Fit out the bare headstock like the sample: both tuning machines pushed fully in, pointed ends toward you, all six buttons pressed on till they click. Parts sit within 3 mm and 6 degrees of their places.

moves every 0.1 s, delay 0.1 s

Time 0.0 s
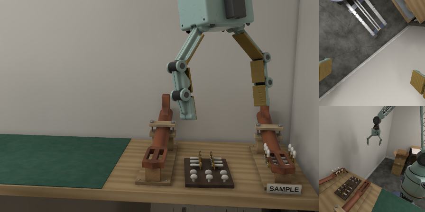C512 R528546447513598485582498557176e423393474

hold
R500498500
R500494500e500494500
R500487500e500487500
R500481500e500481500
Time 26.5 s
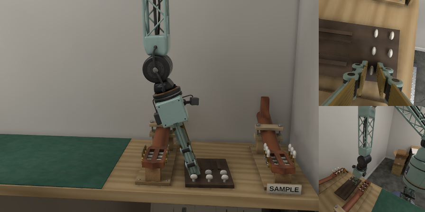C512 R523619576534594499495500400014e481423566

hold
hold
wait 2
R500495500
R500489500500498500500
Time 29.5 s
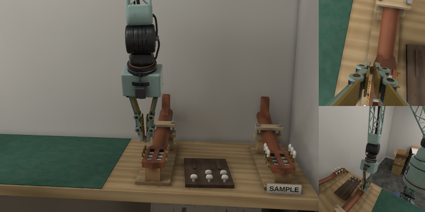C512 R485597595503594533599500489008e469400557

R500504502
R500503501
R500503500
R500504500
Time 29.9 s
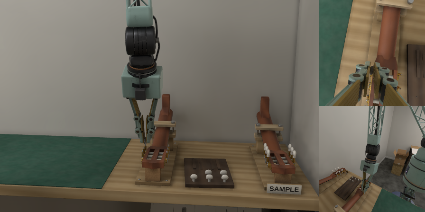C512 R485598596503594533599500489008e469402558

hold
hold
R500500500
hold
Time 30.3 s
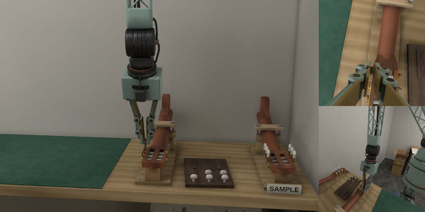C512 R485599596503594533599500489008e470403559

hold
R500503500
R501507500
R501509501
R501511501
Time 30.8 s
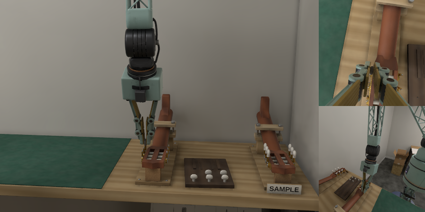C512 R485600596503594534599500489008e470403559

R500512501
R501510501
R501507501
R501502500
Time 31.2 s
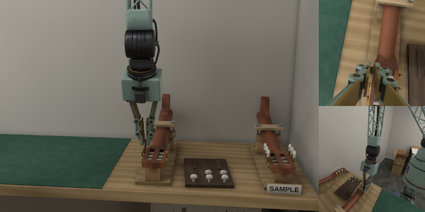C512 R485600596503594534599500489008e471404559

R500499499
R500497499
R500497500
hold
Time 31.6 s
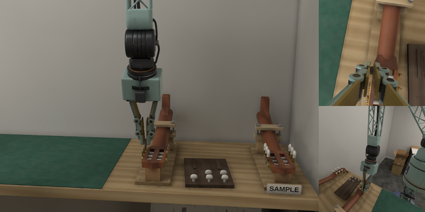C512 R485600596503594533599500489008e470403559

hold
R500497500501500499516
hold
hold
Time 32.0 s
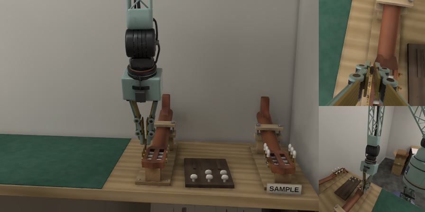C512 R485600596504594533599500489010e470403559

hold
hold
hold
R503493499
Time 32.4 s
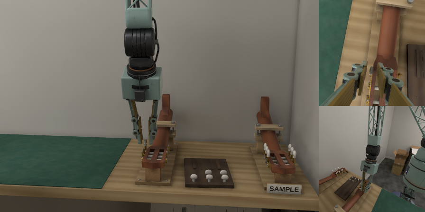C512 R485599596504594534599500489024e470402558

R508487497500502500500
R519484492500511500500
R530489488500520500500
R538494486500526500500
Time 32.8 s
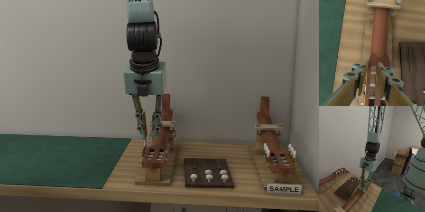C512 R492594593509594533597500475024e469398553

R540497484500529500500
R541499484500530499500
R540500484499530499500
R538499485499529499500
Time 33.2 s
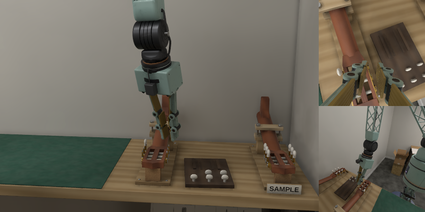C512 R507593587519594529582501442024e471398550

R536499486499527498500
R532501487499524498500
R528503489499521498500
R526504490499520498500
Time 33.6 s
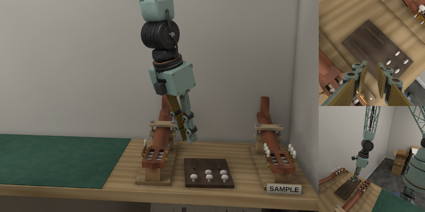C512 R521593581528594520555501417024e473399549

R524507490499520498500
R521513491499520499500
R520517492499520499500
R518521492499520499500
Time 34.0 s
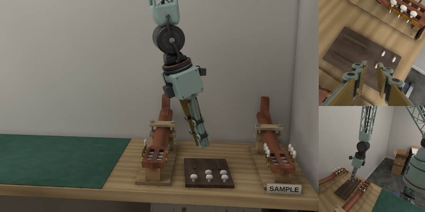C512 R531598577532594510527501404024e477405551

R514528493499522498500
R509532495499522498500
R504528498499516498500
R500518499499509499500
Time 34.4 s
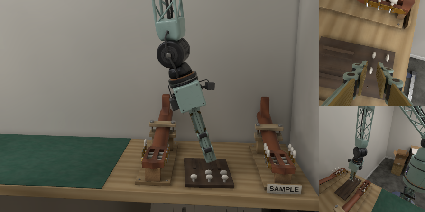C512 R536608575534594501500501400024e481413556

R499508500
hold
hold
hold
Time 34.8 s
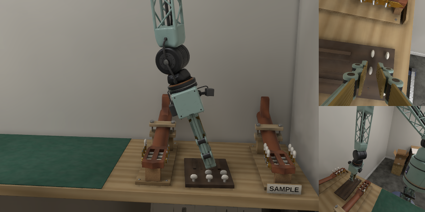C512 R536611575535594498495500400024e482418560

R500506501
R500512501
R500515501
R500514500
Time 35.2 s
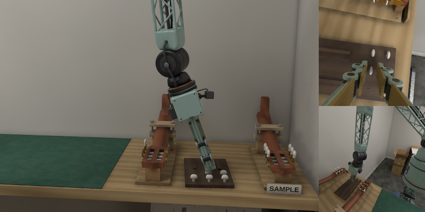C512 R536615575535594498495500400024e484421561

R499511500
R500508501
R500504500
hold
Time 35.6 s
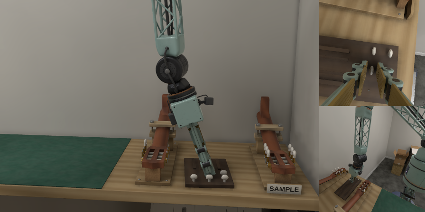C512 R535619575535594498495500400024e485424562

hold
hold
R500500500500500500476
hold
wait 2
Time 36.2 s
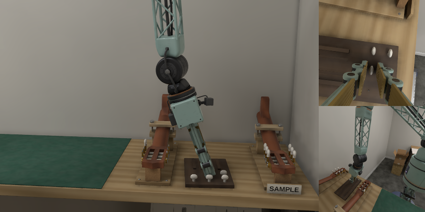C512 R535619575535594498495500400024e485424562

hold
hold
hold
hold
R500495500
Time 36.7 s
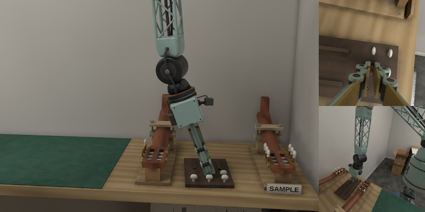C512 R535619575535594498496500400008e485424562

R500489500500499500500
R500479500500494500500
R500471500500488500500
R498466500500482501500
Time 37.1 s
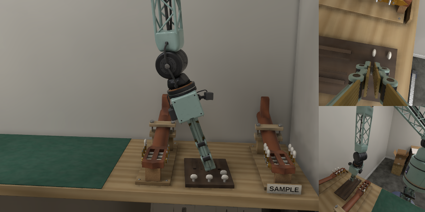C512 R536613575536593500501500400008e484421561

R496465502500479501500
R493467502500478501500
R488472503500480501500
R484477503501481501500
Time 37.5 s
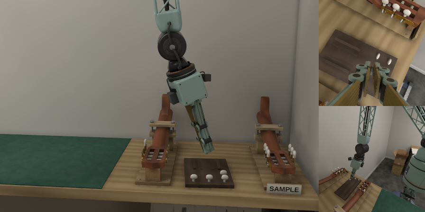C512 R533599576534594510531499405008e479407552

R482481505501481500500
R477486505500481501500
R473490506500481501500
R471495507500481501500
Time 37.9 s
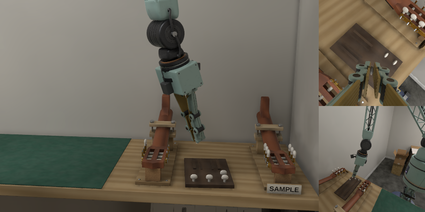C512 R523591578530594519558499418008e473398546

R466497508501478501500
R459499510501474502500
R454501511501471502500
R452502511501470502500
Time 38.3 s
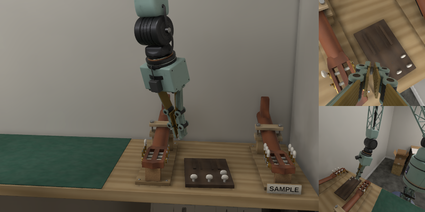C512 R510590581523594527579498439008e471395546

R451502510501469502500
R452502510501470502500
R459506509501475502500
R468512506500482502500
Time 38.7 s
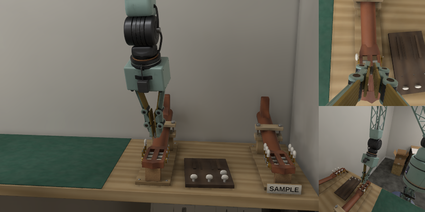C512 R489590586509594534598498480008e468394548

R482517504500489502500
R492518502
R498513501
hold
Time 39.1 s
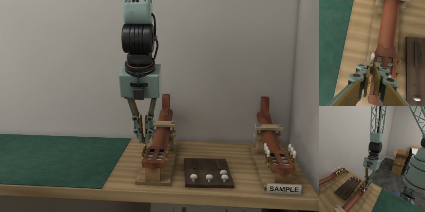C512 R484597587504594534600500490008e472400552

hold
hold
R500502501
R499504501
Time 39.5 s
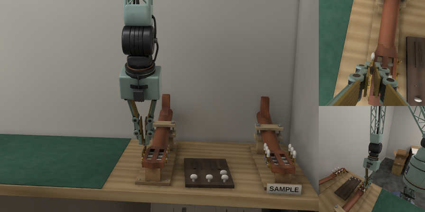C512 R484597587504594534599500490008e472400552

R499504501
R500503500
R500503500
R501504500
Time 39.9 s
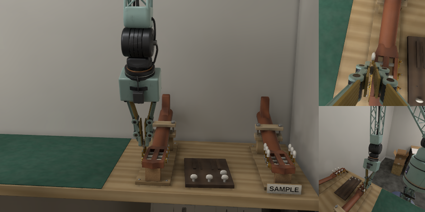C512 R484599587504594534599500490008e473402553

hold
hold
hold
R500504501
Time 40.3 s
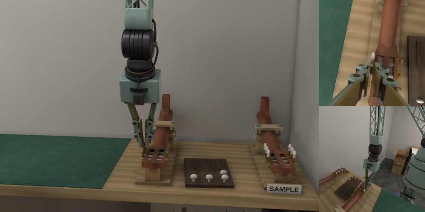C512 R484599587504594534599500490008e474403553

R500508501
R500510501
R501511502
hold
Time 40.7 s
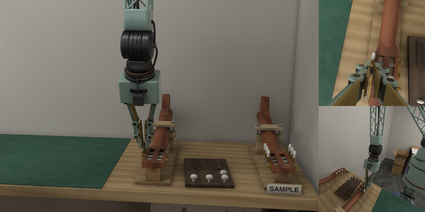C512 R484600587504594535599500490008e474403553

R501509502
R501504501500500500500
R501500500
R501498500
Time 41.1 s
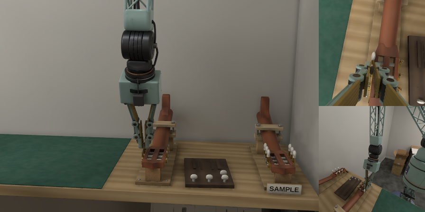C512 R484600587503594535599500490008e474403553

R501496500
hold
R500497500
hold
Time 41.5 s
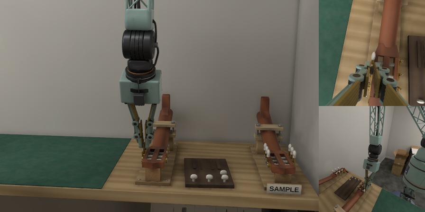C512 R484600587503594534599500490008e474403553

hold
R500497500500500500516
hold
hold
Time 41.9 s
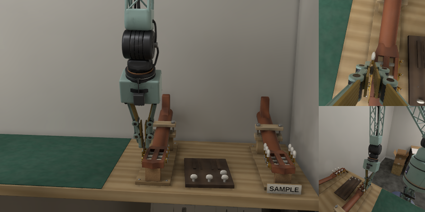C512 R484600587503594535599500490010e474403553

hold
hold
hold
hold
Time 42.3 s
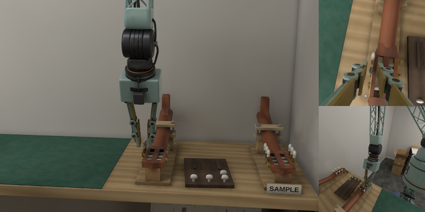C512 R484599587503594535599500490024e474402553

hold
R504493499
R510486498500503500500
R522484496500511500500
R535489494500519500500
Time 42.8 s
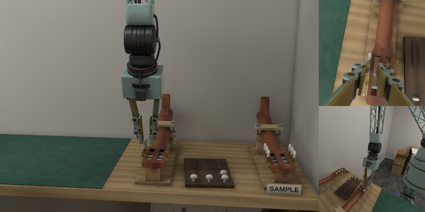C512 R487595586505594535599500486024e472400551

R545495492500526500500
R550497490500529499500
R551499490500531499500
R551499491499531498500
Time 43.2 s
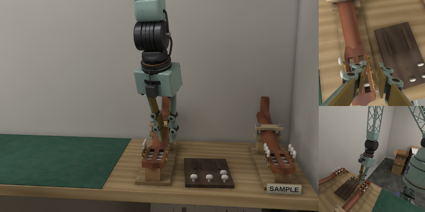C512 R508593582518594530585501447024e474398545

R546499491499529498500
R541499493499526498500
R537500494499523498500
R530501495499519498500
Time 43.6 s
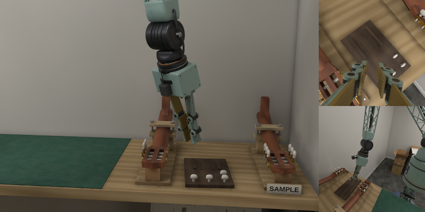C512 R524593579526594522562501422024e476399545

R525501496499516498500
R523501496499514498500
R522503495500514498500
R522506496500515498500
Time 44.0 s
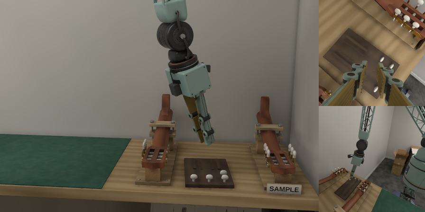C512 R535594577532594515541500409024e478402546

R520511495500515499500
R519513496499515499500
R518515495499515499500
R517522497500519499500
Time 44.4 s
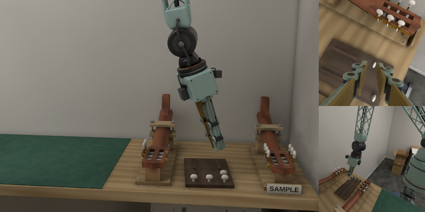C512 R544598575534594507521500402024e481408549

R514533497500522499500
R509532499499518499500
R503522499499511498500
R500510500
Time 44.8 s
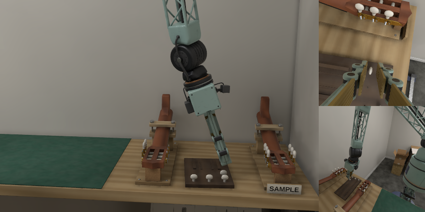C512 R548610574535594499498500400024e486418554

R501503501500501499500
hold
R500500500
hold
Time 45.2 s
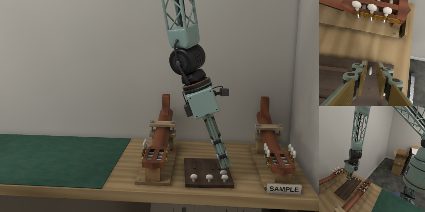C512 R548611574536593498495500400024e486420556

R499505500
R499511501
R500515501
R500514501
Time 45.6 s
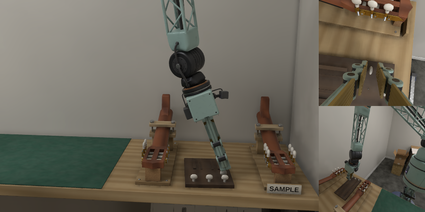C512 R547614575536593498495500400024e487422557

R500511500
R500509500
hold
R500501500
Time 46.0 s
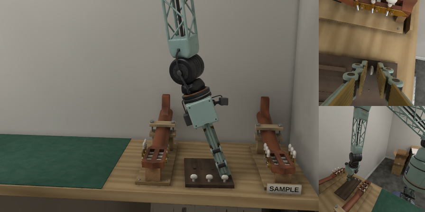C512 R547619575536593498495500400024e489427559

hold
hold
R500500500500500500476
hold
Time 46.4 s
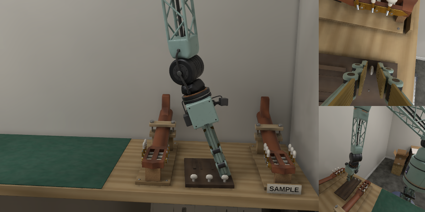C512 R547619575536593498495500400023e489427559

hold
hold
hold
hold
R500495500
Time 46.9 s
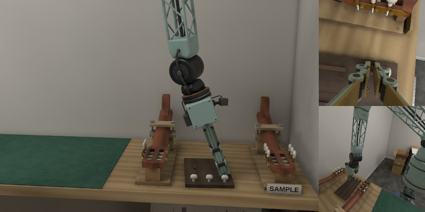C512 R547619575536593498495500400008e489427559

R500488500500499500500
R500477500500494500500
R500469500500489500500
R497464500500484501500
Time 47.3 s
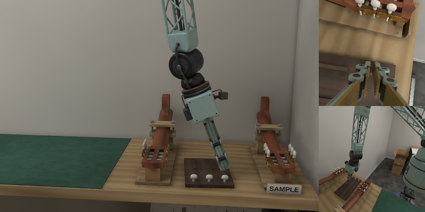C512 R548610575537593501504500400008e486419555

R493465500500481501500
R492466500500480501500
R488474500500483501500
R485481500501486501500
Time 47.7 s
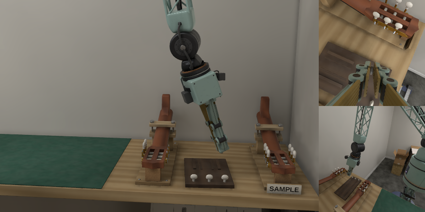C512 R545597575535593509527499404008e482409549

R483487501501487500500
R482487501500487500500
R478490501500486501500
R475495502500486502500
